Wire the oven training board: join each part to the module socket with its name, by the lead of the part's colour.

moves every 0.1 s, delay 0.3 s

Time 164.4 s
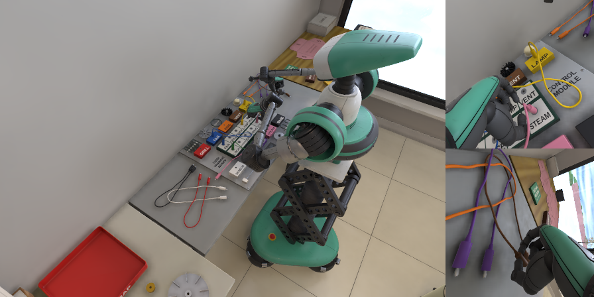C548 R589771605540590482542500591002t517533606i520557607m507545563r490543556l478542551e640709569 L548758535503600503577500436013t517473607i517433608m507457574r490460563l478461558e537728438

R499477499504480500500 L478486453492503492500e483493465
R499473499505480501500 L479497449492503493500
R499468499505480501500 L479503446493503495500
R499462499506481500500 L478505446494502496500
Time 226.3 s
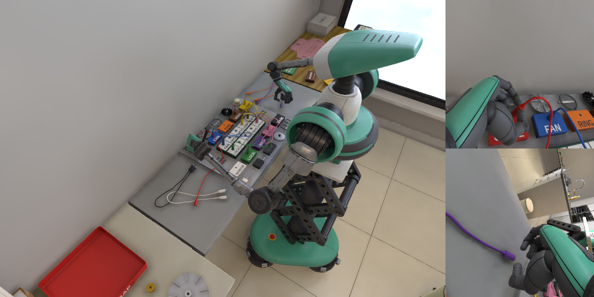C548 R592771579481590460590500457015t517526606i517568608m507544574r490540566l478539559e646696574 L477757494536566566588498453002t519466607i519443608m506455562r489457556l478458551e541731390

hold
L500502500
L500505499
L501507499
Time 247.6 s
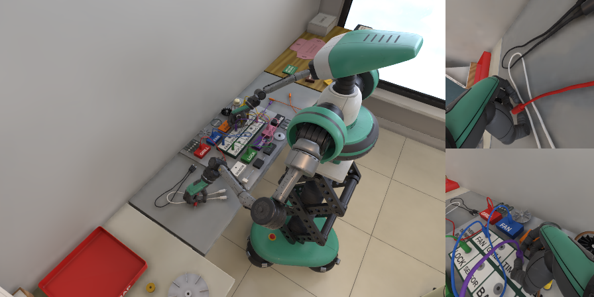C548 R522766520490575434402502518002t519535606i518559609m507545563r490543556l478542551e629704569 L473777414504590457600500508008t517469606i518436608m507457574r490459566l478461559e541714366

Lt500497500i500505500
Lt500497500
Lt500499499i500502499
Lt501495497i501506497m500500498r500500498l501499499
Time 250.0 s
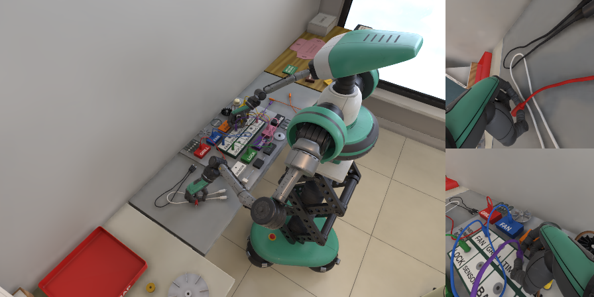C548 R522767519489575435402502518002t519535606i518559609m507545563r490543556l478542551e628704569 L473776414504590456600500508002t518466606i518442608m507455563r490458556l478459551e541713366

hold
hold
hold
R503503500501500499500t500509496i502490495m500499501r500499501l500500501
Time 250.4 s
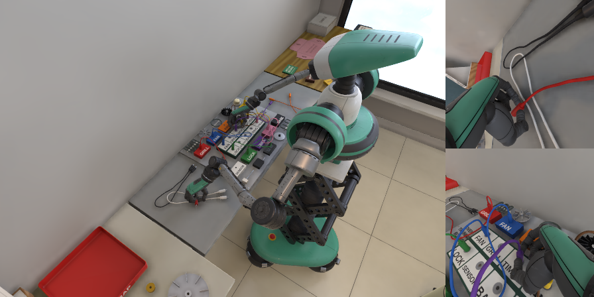C548 R522767520489575435402502518002t519535606i518559609m507545563r490543556l478542551e628705569 L473776414504590456600500508002t518466606i518442608m507455563r490458556l478459551e541713366

R503503499507500498500t499503498i501497497m500499506r500498504l500500503
R502503498512500497500t498497500i499503499m499499510r500499506l500499505e492488504
R501502498516500497500t498496500i499504499m499500509r500498508l501498507
R500499498517500498500t499496501i499504500
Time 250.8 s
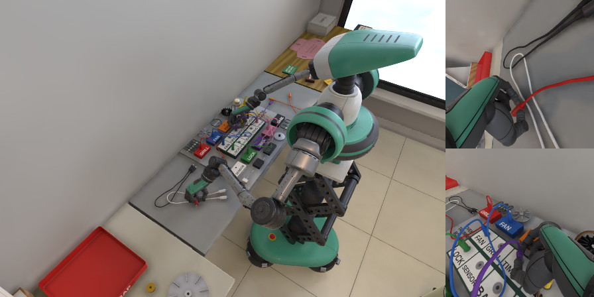C548 R522767519490576436402502518002t519535606i519559609m507544564r490542557l478542552e628704569 L473776414504590456600500508002t518466606i518442608m507455563r490458556l478459551e541713366

R499492497517500499500i499503500m500500502l501499503
R499487497516500498500i499500500r500500501
R499482498516500498500i500499500
R499480499516500498500
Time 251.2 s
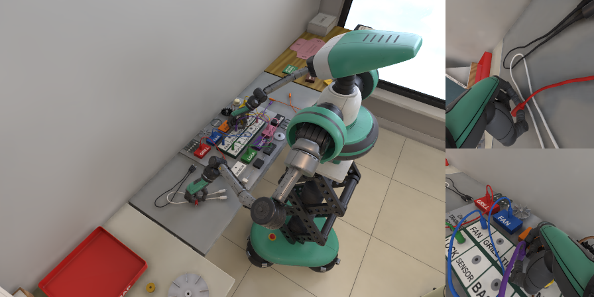C548 R523768519493590456402501518008t517531606i518564608m506544574r490540565l479540559e625701570 L473776414504590456600500508002t518466606i518442608m507455563r490458556l478459551e541713366

R500486500513500499500
R500494500509500499500
hold
hold
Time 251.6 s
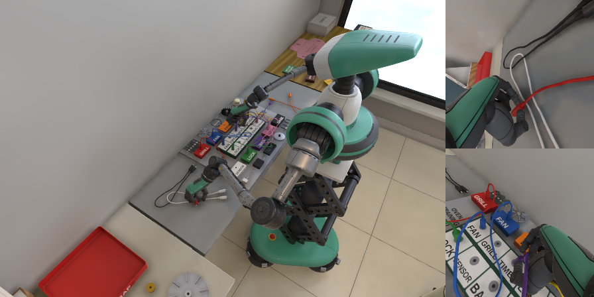C548 R522762520496597474402500518008t517530606i518563608m506543574r490540566l479539559e622699570 L473776414504590456600500508002t518466606i518442608m507455563r490458556l478459551e541713366

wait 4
R501500499
hold
hold
R500500500
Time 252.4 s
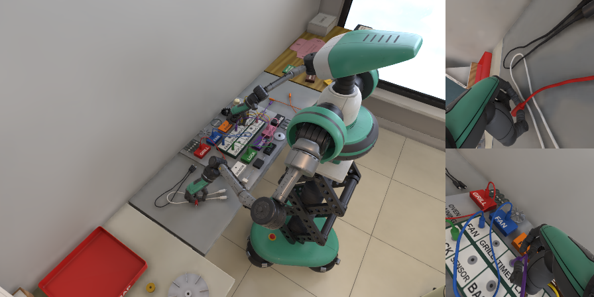C548 R523761520496598479402500518008t517530606i518563608m506543574r490540566l479539559e620698570 L473776414504590456600500508002t518466606i518442608m507455563r490458556l478459551e541713366

hold
R500500501502500500500t500501500
R500499502505500499500t500504499i500497499m500500499r500500499l500500499
R500500502508500498500t500502500i500498500m500500501r500500501l500499500
R500501500509500498500t500504500i500495500m500500501r500500501
R500503500507500499500l500500501
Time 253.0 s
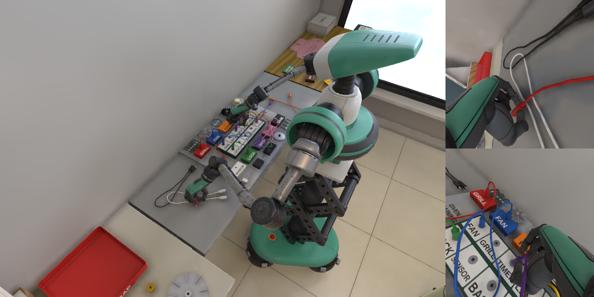C548 R523761520496598481402500518007t517531606i518563608m506543574r490540566l479539559e620698570 L473776414504590456600500508002t518466606i518442608m507455563r490458556l478459551e541713366

R500504499i500496500
R500504499i500499500
R499504499t501501498i501496498m500500499r500500499l500500499
R499505499t500499500i500499500m500501500l501500500
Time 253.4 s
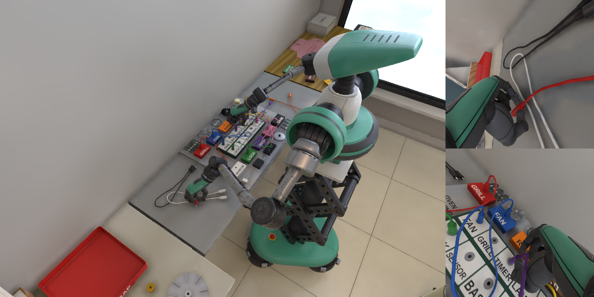C548 R523762521499600491402500518001t517535606i518559608m506543575r490540566l479539560e617698569 L473776414504590456600500508002t518466606i518442608m507455563r490458556l478459551e541713366

R500507499t500500499i500498500
R501510500t500503500i500497499m500500498r500500498l500500499
R501513501m500500497l500500498e499501499
R502513501m500500497r500500497l500500497
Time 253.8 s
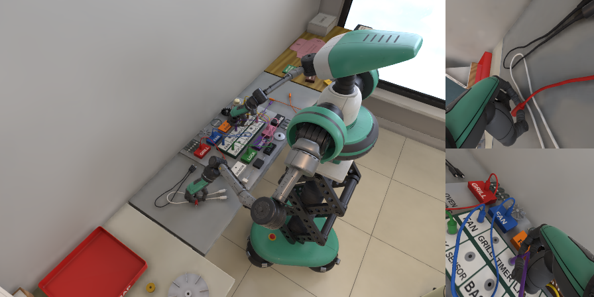C548 R522763520498600491402500518000t518535605i519557607m506543574r490540566l479539559e617699568 L473775414504590456600500508002t518466606i518442608m507455563r490458556l478459551e541713366

Rm500500497r500501498
R501509501
hold
hold
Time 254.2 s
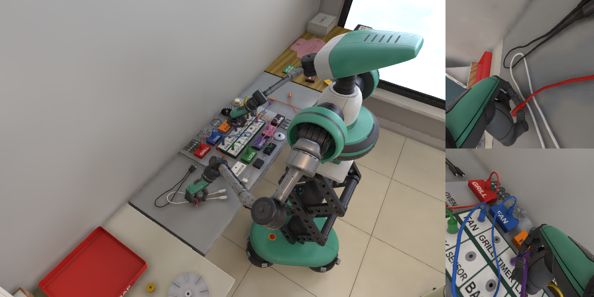C548 R522765520498600491402499518000t517536604i519557607m506544571r490540563l479539557e616699568 L473775414504590457600500508002t518466606i518442608m507455563r490458556l478459551e541713366

R501504501t500501501i500498500l500501500 L499488506501500500500t499493497i501507497r500499500
R501500501t500497502i499504501m500500502r500500501l500500501 L499474513503501500500t500493497
R501498504t500491502i499510501r500500502l500500502 L499460520508505501500
R501496507t500497501i499505501m500500502 L501453524514508501500i502508496r500499499e496476486
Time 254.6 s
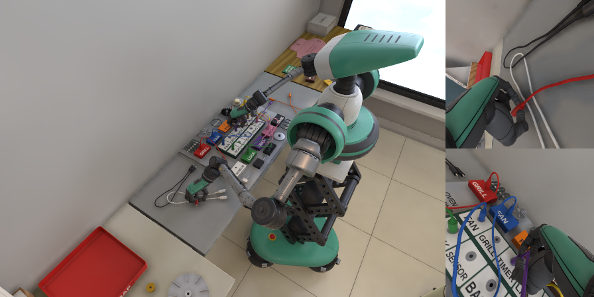C548 R522765520498600491402500518000t517535605i519557607m506544569r490541562l479539556e616699568 L474774415504590457600500508002t518465605i518442608m507455563r490458556l478459551e541713366

R502490509t500495501i499506500m500500502r500500502l500500502 L504452527517510501500t501492496i502509495e498473484
R503482510t500497500m500500502 L507456529517510500500t501490496i502510495
R505472516m500500502r500499502 L510468530517511500500t501489495i502511494
R509466524501502501500 L512480530517512500500t501493497i501508496l500499500
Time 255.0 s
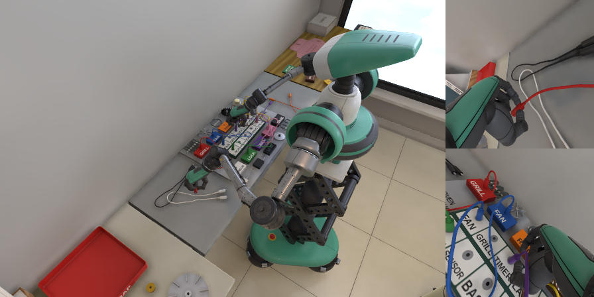C548 R523763523499600491402500518009t517530606i518564608m506544572r490541565l479539559e618698569 L474757424499596472600500499001t517465605i519442608m507455563r490457556l478459551e539705361

R516464532501506503500m500500501 L515489533517512500500t501492496i501509495
R524468535502510504500 L518491538516513499500t501490495i501511493
R532477537502512503500e542484512 L521492543516514499500t501491496i501510494
R538488537503512502500e546486509 L522493546515514498500t501493497i501508495
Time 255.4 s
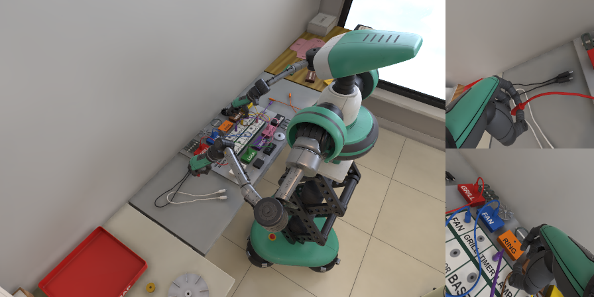C548 R526751531496600492402498522014t518527606i517567607m506544574r490540566l478539559e625692573 L479748438497600495598502483001t517465605i519442609m507455563r490457556l478458551e542703358

R541497537503511501500e549489505 L522495548514514497500t501492496i501509495
R542503537504510500500e546491500 L523494550514515496500t501490495i502511494
R541506537505509498500 L523496551513515496500t502488494i503512493
R540508537506508496500 L523498551512514495500t502487493i503514491
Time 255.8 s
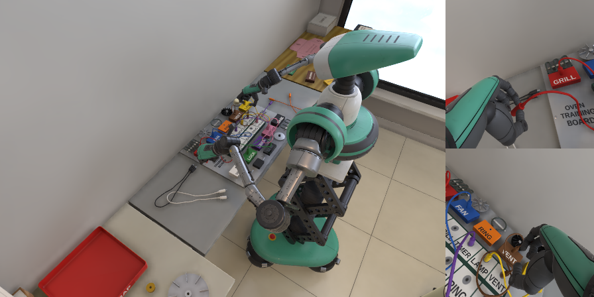C548 R541744546491600497407493537014t517527606i517567607m506544574r490540566l478539559e644686577 L488745456501599516593505465001t517465606i518442608m507455563r490457556l478458551e542708360

R538510538507507495500 L523499551510514494500t502486492i501515490
R537512539507506494500 L524500551509514493500t503486492i499515490
R536515540508505493500 L523500552509514492500
R533517540509504492500 L523501551509514491500
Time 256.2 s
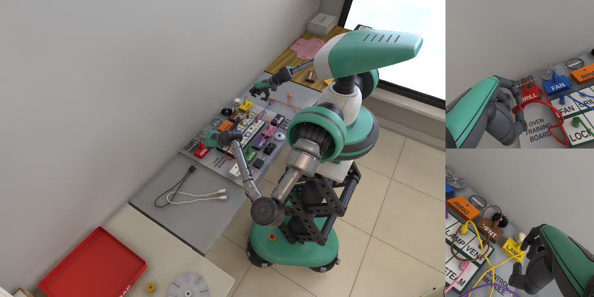C548 R557747561495600506412493547014t517527606i517567607m506544574r490540566l478539559e661683575 L498743477512595530585506447000t516464605i520442608m507455563r490457556l478458551e539716369

R530524537511504491500 L522503548509514490500
R525531532512504489500 L519506544508514489500
R517537523514503488500 L515514537508514488500
R509537515514503488500 L512522530508514487500
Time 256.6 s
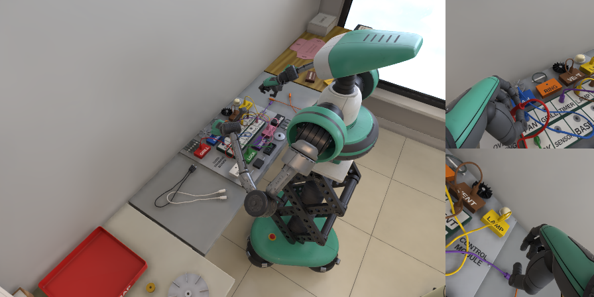C548 R572754577506598518415496552014t517527606i517567607m506544574r490540566l478539559e669681572 L509743498530588536573503432001t517464605i519442608m507455563r490457556l478458551e536724384

R503530507511502492500e477513505 L508530520508513487500
R501521502506501496500e484508503 L504532512507512487500
R500509500 L501529505505508491500
L500522501503504495500
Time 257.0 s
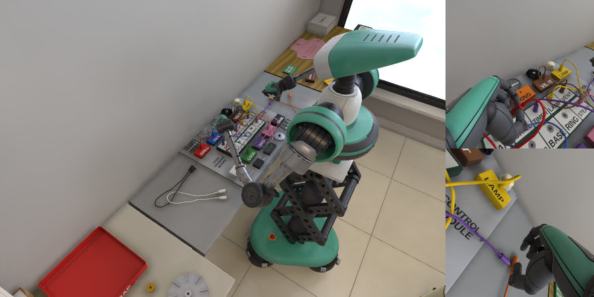C548 R577768585522592533417500555014t517527606i517567607m506544574r490540566l478539559e663686574 L515750511552577537558500418001t517464605i519442608m507455563r490457556l478458551e536729395

R500500500 L501513499
R500500500 L500506499t501489495i502513493
L500501500t501493498i501508496m500499499
hold
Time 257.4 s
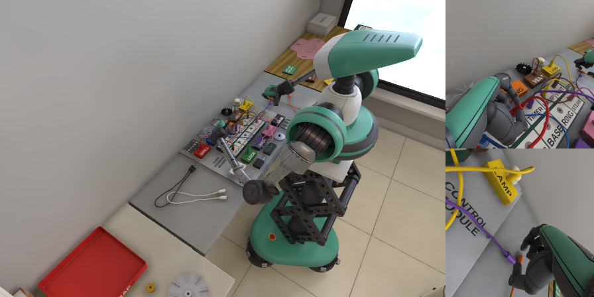C548 R578771585523591535417500555014t517527606i517567607m506544574r490540566l478539559e661687574 L516759512562570536551499414001t517464605i519442608m507455563r490457556l478458551e537731398

Lt501493497
Li502509495
hold
R500499500
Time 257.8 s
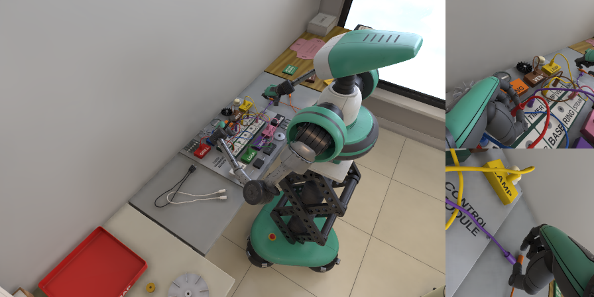C548 R577771585523591535417500555014t517527606i517567607m506544574r490540566l478539559e661687574 L516759512561570536551499414002t517465606i518442609m507454562r490457556l478458551e537731398

hold
hold
L501503499
L501506498t501494497i501508496m500500501
L501508497i501507496
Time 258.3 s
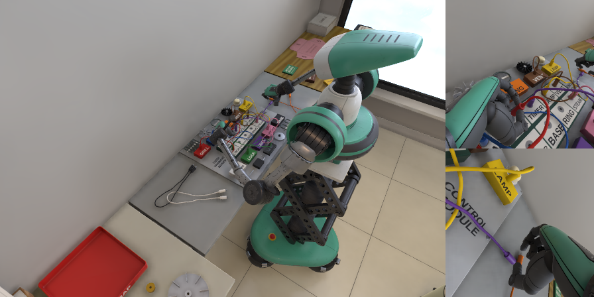C548 R577771585523591535417500555014t517527606i517567607m506544574r490540566l478539559e661687574 L516759512561571536551499414002t517465606i519442609m507454562r490457556l478458551e537731398

L501507497t501494498
hold
hold
L500500500
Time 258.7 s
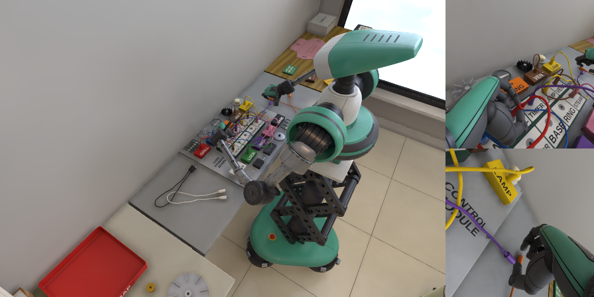C548 R577771585523591535417500555014t517527606i517567607m506544574r490540566l478539559e661687574 L516762511561571536551499414002t517465606i518442609m507454563r490457556l478458551e538732398

hold
Lt501494498
R500502500500499500500
R500507499499498500500 L500501500
R500512499 L500503501
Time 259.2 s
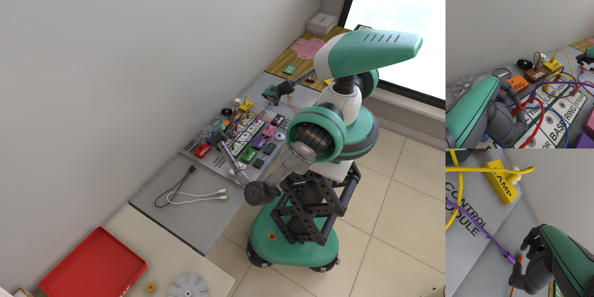C548 R577771585523591535417500555014t517527606i517567607m506544574r490540566l478539559e661687574 L516762511561570536551499414002t517465606i518442609m507454563r490457556l478458551e538732397

R500516499499499501500 L500505502
R500515499 L500505503
R500512500 L500504502
R500507499 L499504501
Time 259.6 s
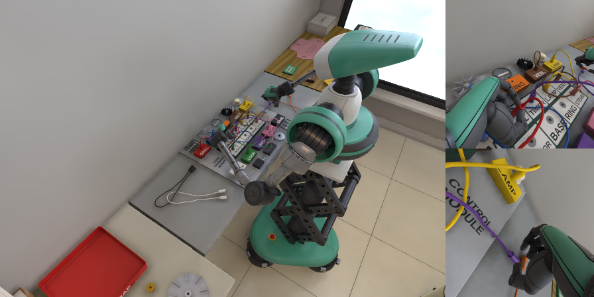C548 R577775585522591534416500553014t517527606i517567607m506544574r490540566l478539559e660689574 L516764511561570536551499414002t517465606i518442609m507454563r490457556l478458551e539732398

R500503500 L498504499
L497503498t500493497
L495502496t500492496i501508495
L494502495t501491496i502509495
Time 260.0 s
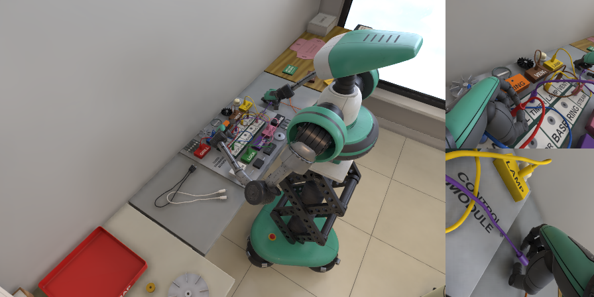C548 R577778584521591534415500553014t517527606i517567607m506544574r490540566l478539559e659690574 L516765512561570536551499414002t518465606i518442608m507454563r490457556l478458551e539732399

L493502495t500490495i502510494
L493503496t500489495i502512494
L495503496t500488494i502512493
hold
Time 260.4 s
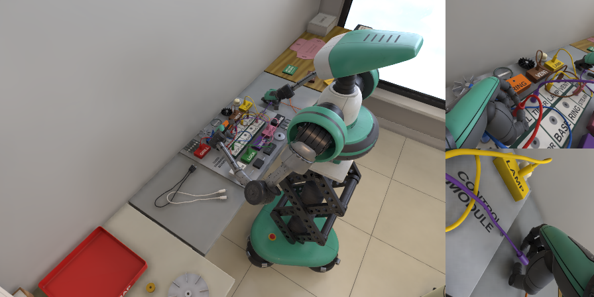C548 R578779584521591534415500553014t517527606i517567607m506544574r490540566l478539559e659690574 L515764511561570536551499414002t519465606i519442609m507454563r490457556l478458551e538732399

hold
hold
hold
hold
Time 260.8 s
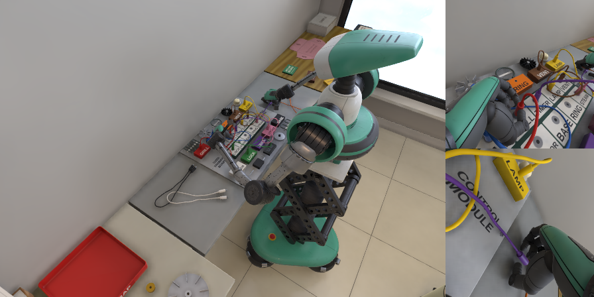C548 R577779585521591534415500553014t517527606i517567607m506544574r490540566l478539559e659690574 L514764511561570536551499414002t519465606i518442609m507454563r490457556l478458551e538732398

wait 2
R499500499t500505500i500496500 L498503497497500503500
L497503496496500506500
Ri500495500 L498504496496500505500
L500504498
Rt500501500 L500506498
Rt500501500i500496500 L500506498
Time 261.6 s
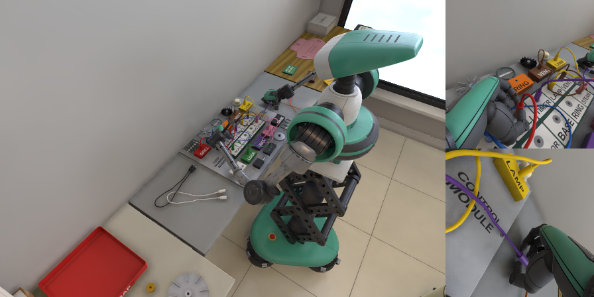C548 R577779584521591534415500553009t517530606i518564607m506544574r490540566l478539559e659690574 L513765510558574534551499414002t519465606i518442609m507454563r490457556l478458551e538731398

Rt500502500i501496500 L500506498
Rt500503500i501495500
Rt500499500i500500501
Rt500503498i500497498m500500499r500501499l500500499
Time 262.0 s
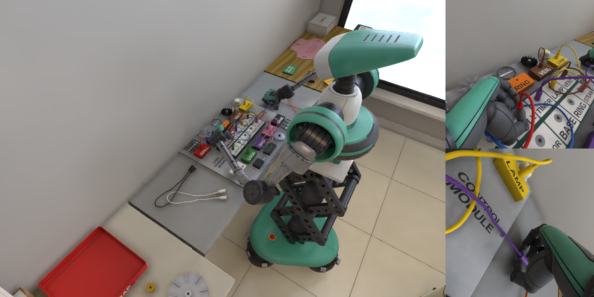C548 R577778584521591534415500553004t517533606i518560608m506544574r490540566l478539559e659690574 L513765511557575533551499414002t519465606i518441609m507454563r490457556l478458551e537731398

Rt501508496i501493496m500500497r500500497l501500497
Rt502510495i502491495
Rt501506497i501495497m500500497r500500497l501501497
Rt500502499i500497499m500500497r500500497
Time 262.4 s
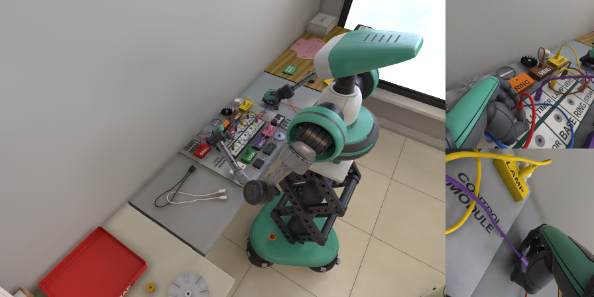C548 R577779584521591534415500553002t517533606i518558607m506544573r490540566l478539559e659690574 L513765511557575533551499414002t519465606i518441609m507454563r490457556l478458551e537731398

R499496500m500500497r500500497l500500498
R499494500m500500497r500500497l500500498
R499494500m500500497r499500497l500500498
hold
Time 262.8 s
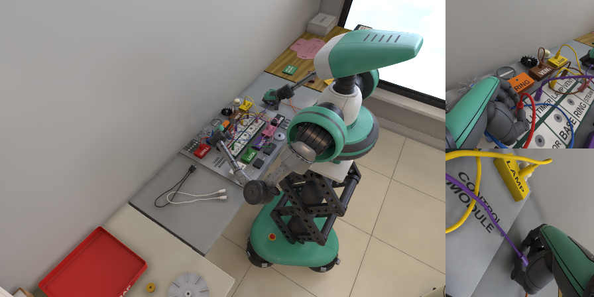C548 R577779584521591534415500553002t518534605i518558607m507544570r491540562l479540555e659690574 L513765511557575533551499414002t519465606i518441609m507454563r490457556l478458551e537731398

Rt500504499i501495498m500500497r500501498l500501498
hold
hold
Rm500501498r500501499l500501499
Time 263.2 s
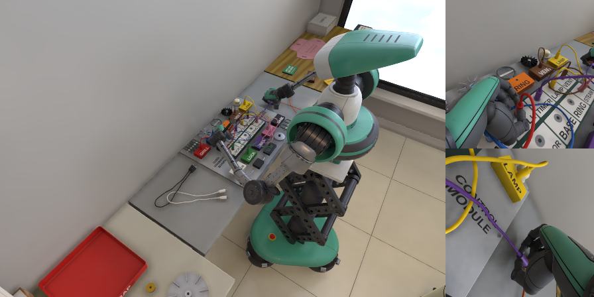C548 R577777584521591534415500553002t518534606i518558608m507544566r490540559l479540553e660689574 L513765511557575533551499414002t519465606i518441609m507454563r490457556l478458551e537731398

L499504498t499489495i502511494m500501501r500500501l500501501
L499503498t499494497i501506496m500502504r500500503l501502502
Rt501505498r499501499 L500502498498500503500t498501500i499499498m500500506r500504506l501502506
L500501498495500508500t498504501i499496499m500501508r500503508l501502507
L501501499493501512500t498505502i499496500m499501507
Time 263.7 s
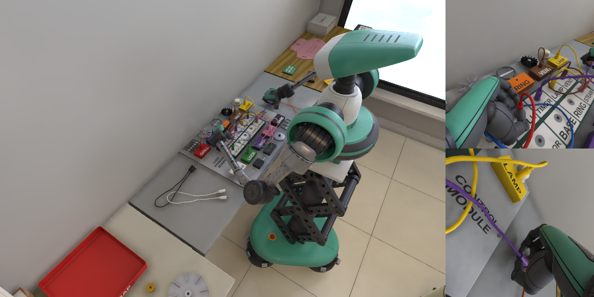C548 R577777584521591534415500553002t517534606i519558608m507545563r490541557l478542551e660689574 L513765511557575533551499414002t519465606i519441609m507455563r490457556l478458551e537731398

L502500501492501514500t499504501i500496501r500500504l501501504
L502497501492500514500t500501499i500499500m500500502l500500503
L502491501491500514500l500500502
L501486501491500514500
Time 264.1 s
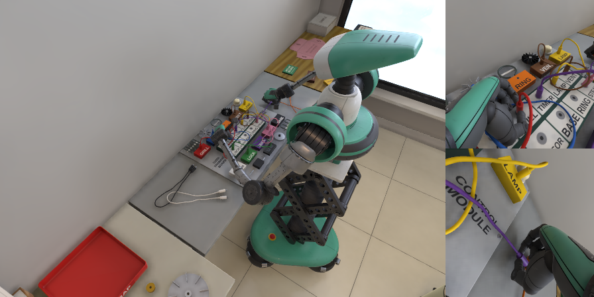C548 R577777584522591534415500553002t518534606i519558608m507545562r490542556l478542551e660689574 L513766510548583528551499414007t517469607i518437608m506457573r490460565l479461559e536730397

L501482501491501514500
L501484501493501513500
L500490501495500510500
L500497500497500506500l501499499
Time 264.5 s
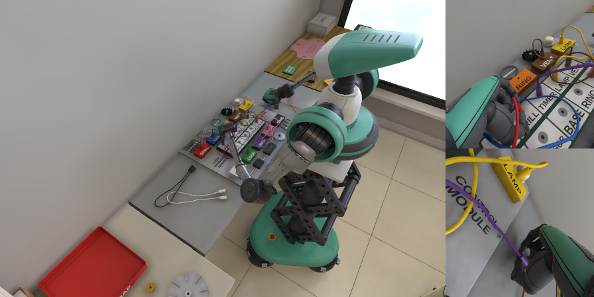C548 R577777584521591534415500553002t518534606i519558608m507545562r490542556l478542551e660689574 L513763510530594517552499414008t517469606i518436608m506457574r490460566l479461561e534729399

L500499500
hold
hold
hold
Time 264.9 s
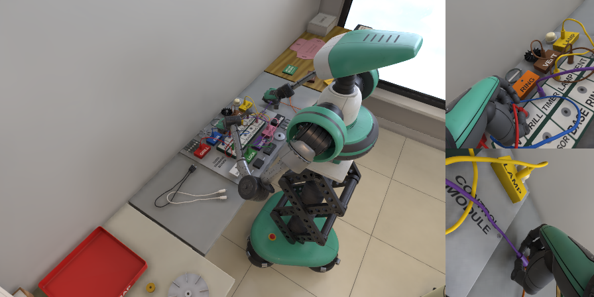C548 R577777584521591534415500553002t518534606i519558608m507545562r490542556l478542551e660689574 L513760510518598511551500414008t517469606i518436608m506457574r490460566l479461560e532728400

L500500500497500504500t500499500l500501500
L500499501495500507500t500497499i500503499r500500499l500501499
L501500501494500509500t500498500i500502500r500499500
L501502501495500509500t500496501i500504501r500500501
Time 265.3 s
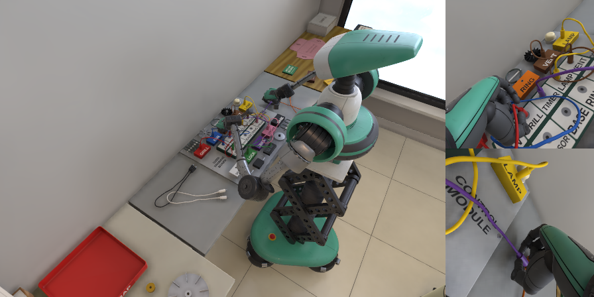C548 R577777584522591534415500553002t518534606i519558608m507545562r490542556l478542551e660689574 L513759510518598511551500414008t517469606i518436608m506457574r490460566l479460560e532728400

L501504500496500506500t500497501i500504501r500500501
L501505499
L500505499t500498500
L500505499t500499498i501504498r500500499
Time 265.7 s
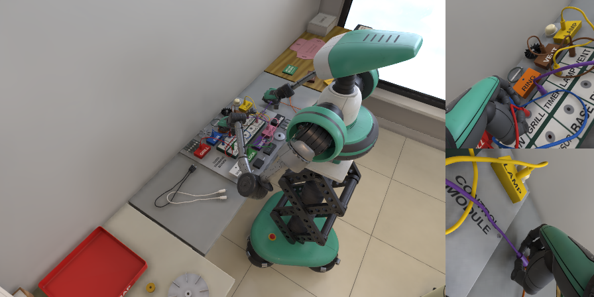C548 R577777584522591534415500553002t518534606i519558608m507545562r490542556l478542551e660689574 L513760510506600504551500414003t517466606i518440608m507457574r490460566l479461559e532728403

L500506499t500497497i501506497m500500497r500500497l500499498
L500509499t501496497
L500511499t501494497i501506498m500500497r500500497l501500497
L501512498t501493497m500500497r500500497l501500498
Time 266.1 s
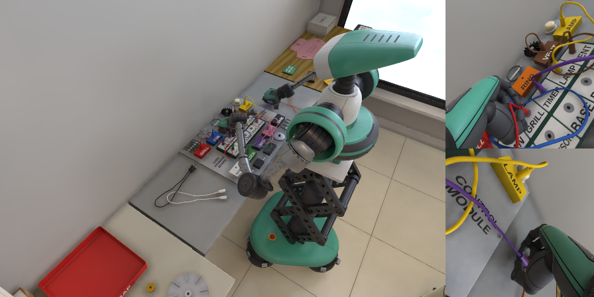C548 R577777584521591534415500553002t518534606i519558608m507545562r490542556l478542551e660689574 L512762510505600503551500414000t517465606i519444606m507457573r490460565l479461559e532728403

L501512498i501506499m500500497r500500497l500500498
L500511498t501492496m500500497r500500497l500500498
Lt501491496i501507499m500500497l500499498
hold
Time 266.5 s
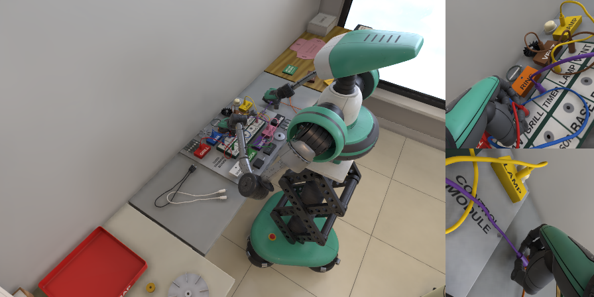C548 R577777584521591534415500553002t518534606i519558608m507545562r490542556l478542551e660689574 L513762510504600504551501414000t518466606i519444605m507457569r490460561l479461555e533729403

Lt501490495i501508498m500499498r500499498l500499498
L499511497
L497511496m500499498r500499498l500499498
L496511495
hold
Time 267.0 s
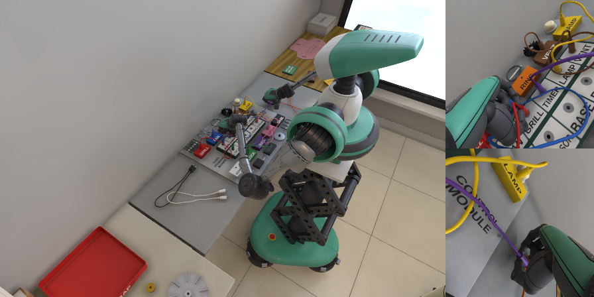C548 R577777584521591534415500553002t518534606i519558608m507545562r490542556l478542551e660689574 L513762510504600504551501414000t518466606i519444605m507456565r490459558l479459553e533729403

Lm500500499r499499499
L501508498
hold
R499498500t501506498i501494497r500501500 Lt501488494i501510497r500499499
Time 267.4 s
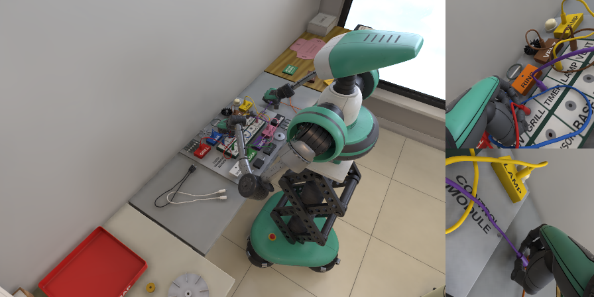C548 R577777584521591534415500553002t518534606i519558608m507545562r490542556l478542551e660689574 L511763509505600504551501414001t518466606i519445605m507455564r491459557l478459551e532729402

R496489496499499499500t501507497i501493496 L501509498t502485492i502512495
R492477491498498499500
R487464486493495499500t501507497 L501507498t501490495i501506498m500500502r500501502l500500501
R483457482488491498500 L501504498t500501499i499495502m500501507r500502506l500501503
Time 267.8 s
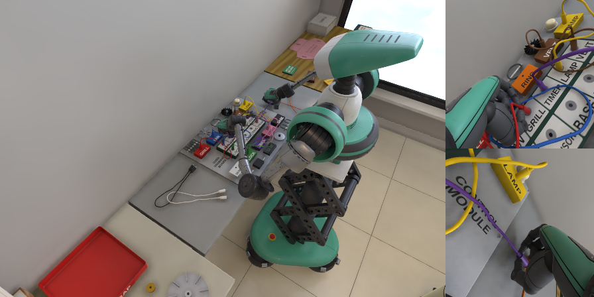C548 R577776584522591534415500553002t518534606i518558608m507545562r490543556l478542551e660689574 L511763509505600504551501414000t518466606i519445605m507455563r490458556l478459551e532729402

R481455477485489497500t501508497i502492496 L501502499t499508500i498487503m500501508l500501505
R480459472485488497500 L500501499i497485503l500501504
R482468469484489497500t501510496i502490495 L498499498t499509502i497486503m499500505r500500502
R483477466484490497500t501508496i501491495 L495496497t500502501i499497501r500500502l500500502
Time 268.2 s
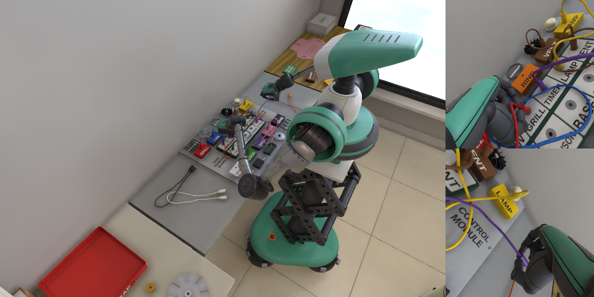C548 R571760576521595524410509543002t518534606i519558607m507545562r490543556l478542551e662684574 L511763509505600503551500414004t518467605i519441605m507457569r490459561l478460554e532729402

R484486462483490497500t501509495i501490494e483495504 L492489495i500502500r500500502
R484492458482490497500t501508496i501491495r500501499e481498504 L490482494m500500501r500500502l501500502
R484494455482491498500i502492496 L486471491r500500502
R485496452482493499500t500507497i501493496 L483465487501499498500r500500502
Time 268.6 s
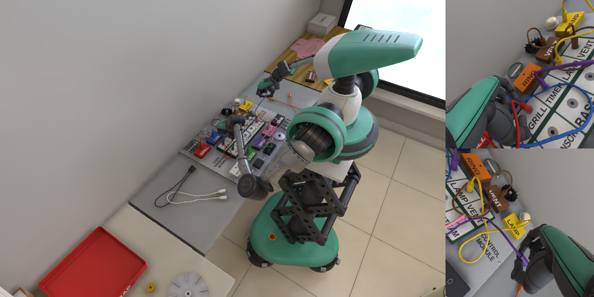C548 R564750562522597506405520526001t518535606i519558608m507545562r490543556l478542551e657682576 L510762508505600503551500414016t517474607i517430608m506457574r490459563l478460557e532728401

R487495450482494500500 L482463482503496493500l500501501
R488496448481494500500 L485469477504493488500
R489496448481495501500t501508497i502492496 L491480475504490485500
R490496448481496502500t501507497 L496492474504489484500
